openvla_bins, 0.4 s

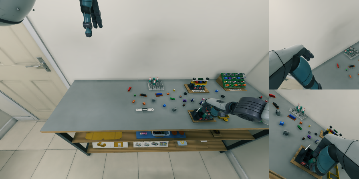R 484 163 652, 6 71 70, -2 -70 72, 12, tips 21 35 153, 23 82 155, 9 54 92. L -168 -258 398, 0 72 70, 2 70 -72, 119, tips 21 14 152, 30 -130 154, 6 -130 154. Base. Camera 646, 0 -72 -70

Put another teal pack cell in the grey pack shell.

126 104 110 128 127 127 26 128 128 128 128 128 128 128 128 128 128 128 128 128 128 128 255 128 128 128 128 128 128 128 128 128 128 128 128
